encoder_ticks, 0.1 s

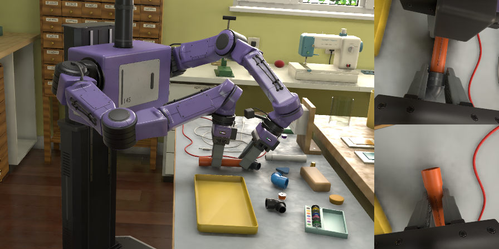R joints 74 19 108 94 -52 -135 85, 468 -21 20, -5 -4 -100, -60 80 0, 24. L joints 117 -3 24 58 35 -96 81, 536 31 24, -42 -32 -85, -60 80 0, 32. Torso joints 631. Base. Camera 1186 -1180 573, -56 77 -31, 80 60 6
2896,2260,3272,3113,1460,511,3017,24,3377,2008,2318,2709,2448,957,2973,32,631,0,0,2048

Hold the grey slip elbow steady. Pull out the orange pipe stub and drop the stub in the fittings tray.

2909,2266,3268,3120,1477,509,3024,0,3387,2010,2320,2715,2450,951,2978,0,632,0,0,2048
